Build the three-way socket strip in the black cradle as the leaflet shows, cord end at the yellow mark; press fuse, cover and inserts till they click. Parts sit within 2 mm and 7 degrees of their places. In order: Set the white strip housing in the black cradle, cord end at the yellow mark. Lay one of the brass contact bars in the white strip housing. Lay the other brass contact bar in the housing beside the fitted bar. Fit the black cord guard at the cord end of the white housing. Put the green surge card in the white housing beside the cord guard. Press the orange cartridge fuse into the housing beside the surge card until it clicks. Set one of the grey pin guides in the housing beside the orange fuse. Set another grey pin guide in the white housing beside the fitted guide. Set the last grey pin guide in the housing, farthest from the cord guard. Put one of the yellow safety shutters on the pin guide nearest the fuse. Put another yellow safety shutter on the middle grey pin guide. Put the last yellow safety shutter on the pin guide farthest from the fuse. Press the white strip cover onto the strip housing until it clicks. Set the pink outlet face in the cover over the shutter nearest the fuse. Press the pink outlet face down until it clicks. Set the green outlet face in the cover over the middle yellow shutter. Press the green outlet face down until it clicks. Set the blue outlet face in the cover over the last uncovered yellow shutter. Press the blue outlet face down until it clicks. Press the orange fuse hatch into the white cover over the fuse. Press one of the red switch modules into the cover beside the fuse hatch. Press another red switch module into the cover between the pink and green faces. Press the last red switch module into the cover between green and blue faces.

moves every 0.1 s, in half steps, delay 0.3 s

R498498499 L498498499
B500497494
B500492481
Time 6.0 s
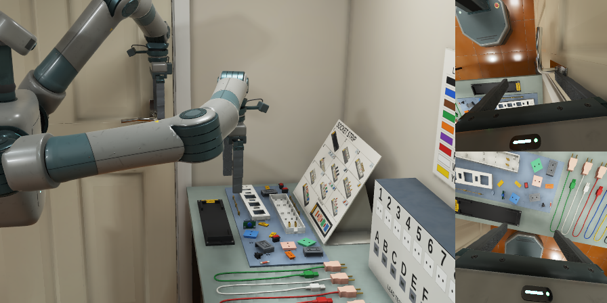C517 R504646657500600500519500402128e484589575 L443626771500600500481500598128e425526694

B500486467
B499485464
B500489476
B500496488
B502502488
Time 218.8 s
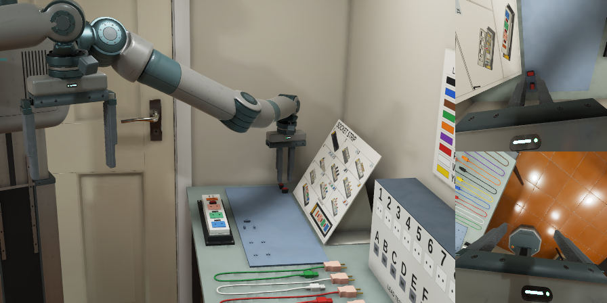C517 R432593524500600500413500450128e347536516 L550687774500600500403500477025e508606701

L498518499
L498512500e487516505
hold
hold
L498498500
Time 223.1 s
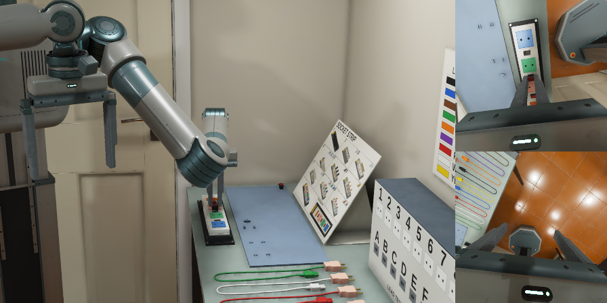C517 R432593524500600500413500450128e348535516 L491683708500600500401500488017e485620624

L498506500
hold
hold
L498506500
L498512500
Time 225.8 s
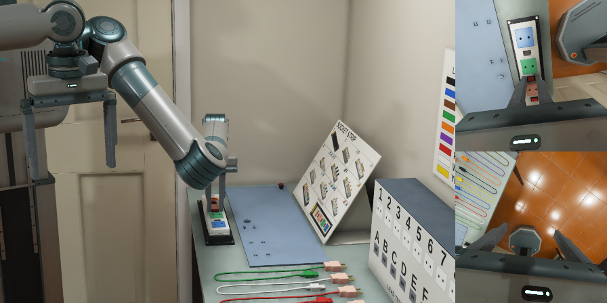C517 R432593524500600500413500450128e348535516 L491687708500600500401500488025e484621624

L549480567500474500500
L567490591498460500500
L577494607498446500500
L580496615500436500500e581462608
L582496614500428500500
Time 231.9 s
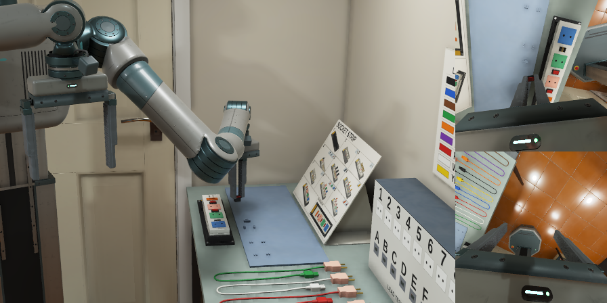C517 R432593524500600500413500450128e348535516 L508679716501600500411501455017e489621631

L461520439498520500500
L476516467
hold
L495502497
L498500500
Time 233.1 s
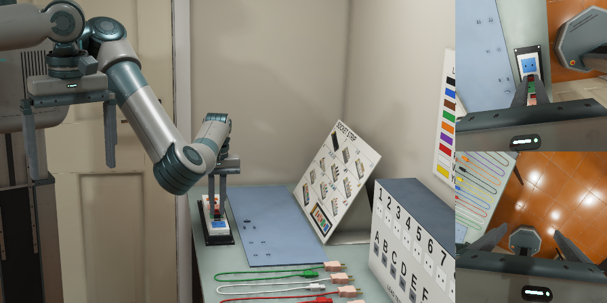C517 R432593524500600500413500450128e348535516 L493682691500600500401500488017e472619610

L498508500
L498508500
L497506503
L498504500
hold
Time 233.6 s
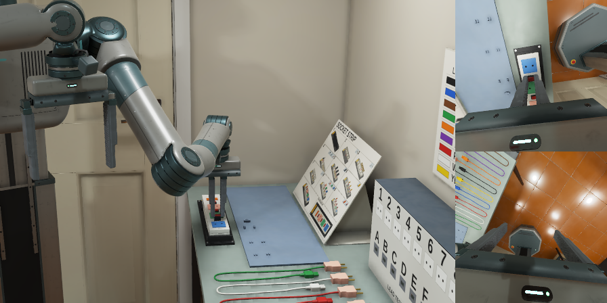C517 R432593524500600500413500450128e348535516 L494684691500600500401500489017e471620610

hold
L498506500
L498512500
L498522500
L498530500
L498534500
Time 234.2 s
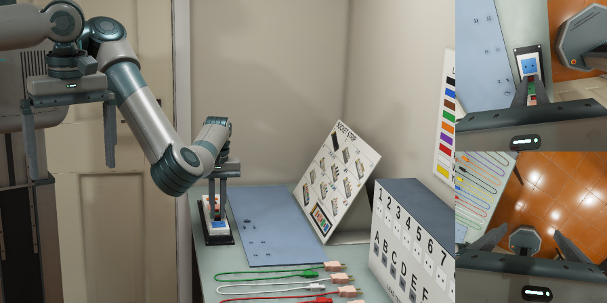C517 R432593524500600500413500450128e348535516 L494685691500600501401500489017e471620610

L498538500
L498532500
L498530500
L498518500
L498504500499500502500
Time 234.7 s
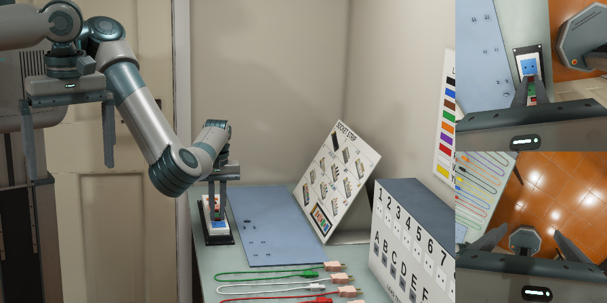C517 R431593524500600500413500450128e348535516 L494687691501600501401501488017e470621610

L498502500
L498500500
hold
hold
hold
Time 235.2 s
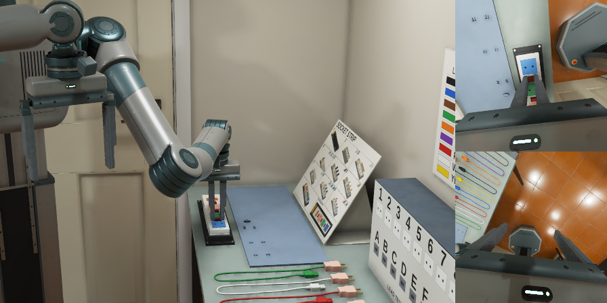C517 R432593524500600500413500450128e348536516 L494687691500600500401501488017e470621610

hold
L498502500500500500523
hold
L498502500
hold
L498482500
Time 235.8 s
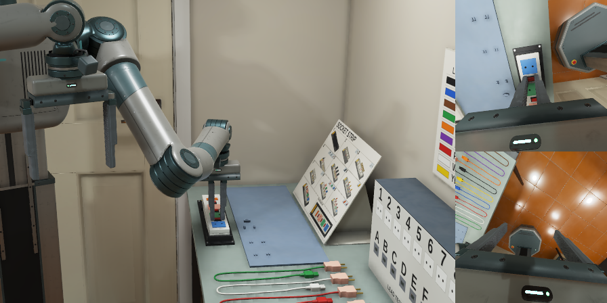C517 R432593524500600500413500450128e348535516 L494687691500600500401500488018e470621610

L498454500
L498418499
L499388496e550436484
L499370486e565400470
L499364469e569358453
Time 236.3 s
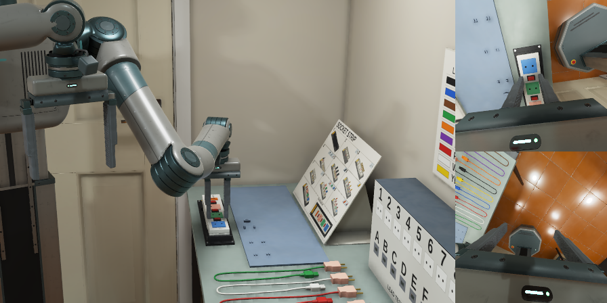C517 R432593524500600500413500450128e348535516 L493685691500600500401500489040e471620610

L497382443e533358433
L496416415e480378414
L497452400e433416407
L497478400
L499490424
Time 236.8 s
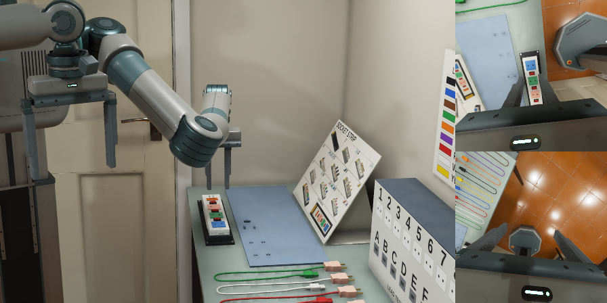C517 R432593524500600500413500450128e348535516 L494659685501600500401501488040e482600604

L498496455
hold
hold
hold
hold
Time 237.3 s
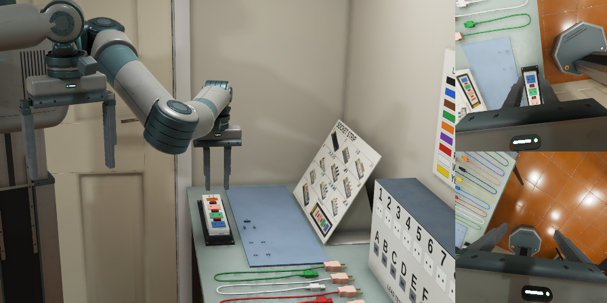C517 R432593524500600500413500450128e348535516 L494655669500600501401500488040e470587588

hold
hold
hold
hold
hold
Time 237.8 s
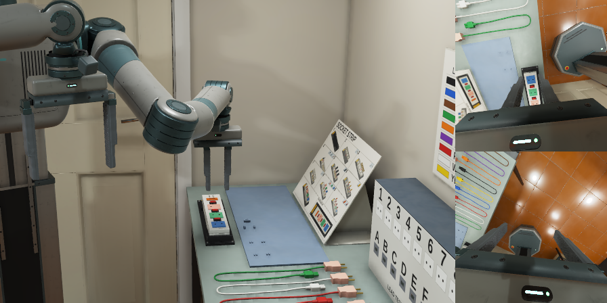C517 R432593524500600500413500450128e348535516 L494655668500600500401500488040e469587588

hold
hold
hold
hold
hold
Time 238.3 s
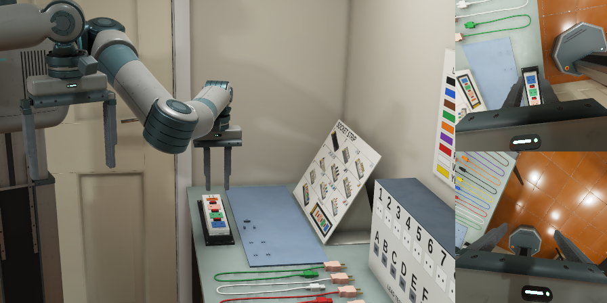C517 R432593524500600500413500450128e348535516 L494655668500600500401500488040e469587588

done
